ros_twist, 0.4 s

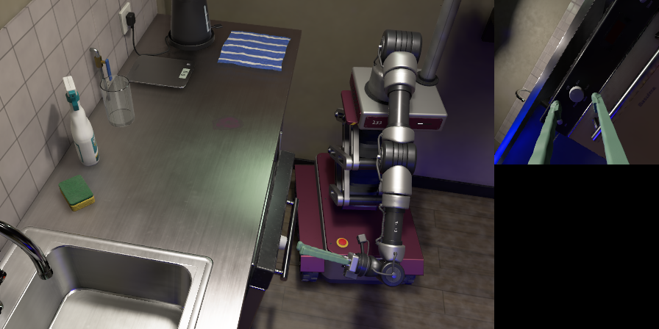R 638 -327 750, -16 -97 18, -72 -1 -70, 63. Camera 1503 -501 1940, -71 0 -70, -2 100 2

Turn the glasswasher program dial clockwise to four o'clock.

twist: {linear: {x: -0.006, y: -0.034, z: 0.001}, angular: {x: 0.00, y: 0.00, z: 0.00}}
gripper: {position: 0.063}
